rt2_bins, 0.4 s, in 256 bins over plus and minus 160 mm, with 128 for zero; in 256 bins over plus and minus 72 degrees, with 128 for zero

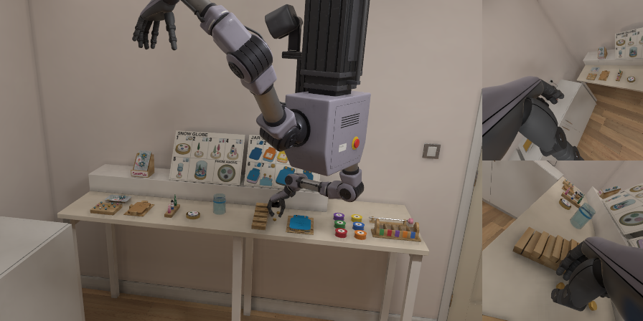R 434 -317 908, -1 1 -100, 93 36 0, 23, tips 15 28 125, 22 66 125, 5 66 125, -11 40 66, -27 38 59. L 293 483 1753, 0 0 -100, -100 0 0, 96, tips 15 12 123, 26 -105 124, 5 -106 125, -16 -106 122, -40 -102 103. Base. Camera -720 1244 1783, 64 -71 -29, -74 -67 2

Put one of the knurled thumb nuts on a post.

0 139 120 127 128 128 63 193 128 128 128 128 128 128 128 128 128 128 128 128 128 128 128 128 128 128 128 128 128 0 128 128 128 128 128 128 128 128 128 128 128 128 128 128 128 128 128 128
